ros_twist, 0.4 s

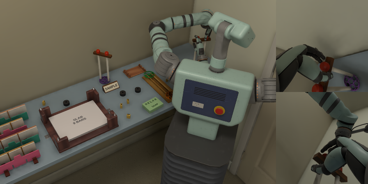R 564 202 198, 82 57 2, 1 -4 100, 26, tips 12 14 104, 13 68 105, 6 36 59. L 601 139 217, -1 5 -100, -100 7 1, 39, tips 14 -14 104, 20 -66 105, 5 -65 105. Base. Camera -1104 -79 1221, 70 28 -66, 37 -93 0

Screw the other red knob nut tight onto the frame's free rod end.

right_twist: {linear: {x: -0.009, y: -0.005, z: 0.000}, angular: {x: 0.00, y: 0.00, z: 0.00}}
right_gripper: {position: 0.026}
right_thumb: {thumb_x: 0.000, thumb_y: 0.000, thumb_z: 0.000}
right_index: {index_x: 0.000, index_y: -0.003, index_z: 0.000}
right_middle: {middle_x: 0.000, middle_y: 0.000, middle_z: 0.003}
left_twist: {linear: {x: 0.001, y: -0.001, z: 0.010}, angular: {x: 0.00, y: 0.00, z: 0.00}}
left_gripper: {position: 0.038}
left_thumb: {thumb_x: 0.000, thumb_y: 0.000, thumb_z: 0.000}
left_index: {index_x: 0.000, index_y: 0.000, index_z: 0.000}
left_middle: {middle_x: 0.000, middle_y: 0.000, middle_z: 0.000}
cmd_vel: {linear: {x: 0.000, y: 0.000}, angular: {z: 0.000}}
